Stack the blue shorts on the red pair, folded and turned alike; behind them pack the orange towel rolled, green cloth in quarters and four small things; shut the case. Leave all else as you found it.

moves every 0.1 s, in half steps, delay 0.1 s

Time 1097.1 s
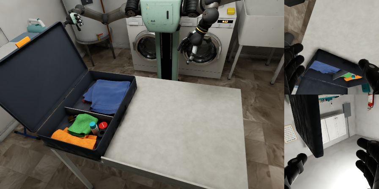C544 R366608543523492403597488523090t500445645i523553647m500553647r477553647e394652664 L545641470454589499514506401099t500559645i523442647m500442647r477442647e627582529

R497492464499500496500t500509500i500493500m500494500r500494500
R494492454499502496500t500512500i500490500m500490500r500491500
R490494455499502496500i500489500m500489500r500489500e481464489
R491496459499500496500t500506500i500495500m500495500r500496500
R491498459t500504500i500495500m500495500r500495500
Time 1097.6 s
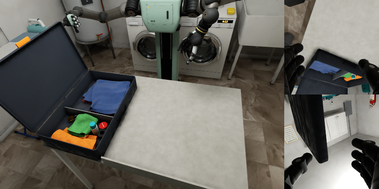C544 R364607533522491403596485523069t500456645i523542647m500542647r477543647e390647661 L545641470454589499514506401099t500559645i523442647m500442647r477442647e627582529

R489496457t500495500i500499500m500499500r500499500e481460482
R489498457t500503499i500494499m500494499r500493499e481456482
R489500457t500502500i500498500m500498500r500498500e480454478
R487500458t500506499i500498500m500498500r500498500e482452478
R488496460t500502500i500501500m500501500r500501500e483452475
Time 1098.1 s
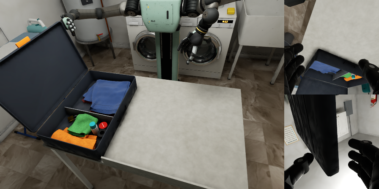C544 R361607521522491403596485524062t500458645i523538646m500538646r477538647e385636656 L545641470454589499514506401099t500559645i523442647m500442647r477442647e627582529

R488498462i500501500e485456473
R494498477
hold
hold
R501496504
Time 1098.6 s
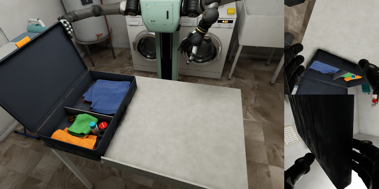C544 R358607514522491403596484523062t500460645i523539646m500539646r477539646e382628651 L545641470454589499514506401099t500559645i523442647m500442647r477442647e628582529

Rt500502500i500498500m500498500r500498500
Rt500505500i500495500m500495500r500495500
Rt500509500i500491500m500491500r500491500
Rt500511500i500489500m500489500r500489500
Rt500503500i500499500m500499500r500499500
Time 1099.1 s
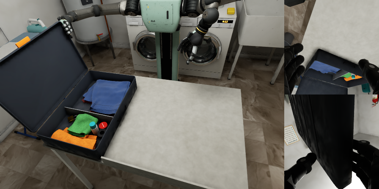C544 R358607514522491403596484523051t500465645i523533647m500533646r477533647e382628651 L545641470454589499514506401099t500559645i523442647m500442647r477442647e628582529

Rt500508498i500496499m500496499r500496499
Rt500502500i500498500m500498500r500498500
Rt500502500i500499500m500499500r500499500
Rt500507499i500497500m500497500r500497500
Rt500501500i500498500m500498500r500498500
Rt500504500
Rt500508498i500495499m500495499r500495499
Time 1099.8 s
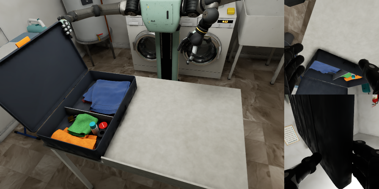C544 R358607514522491403596484523036t500473644i523527646m500527646r477527646e382628651 L545641470454589499514506401099t500559645i523442647m500442647r477442647e628582529

Rt500498500i500499500m500499500r500499500
R504496501t500497501
R506496500
R510496499500500502500
R512496499501500504500
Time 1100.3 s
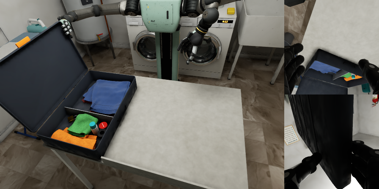C544 R359607513522491403596485523035t500473645i523526646m500526646r477526646e382628651 L545641470454589499514506401099t500559645i523442647m500442647r477442647e628582529

R514494498501500504500
R516494498501500506500
R520494497501500506500
R526492495502500508500
R531492492502500510500
